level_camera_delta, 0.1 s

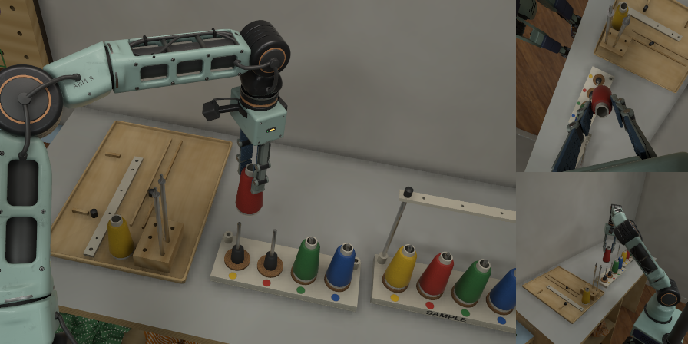R 34 747 716, -1 100 0, -48 0 88, 41. Base. Camera 1028, 4 72 69, 100 -6 0

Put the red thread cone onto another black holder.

R529494482500500499494 B500500500
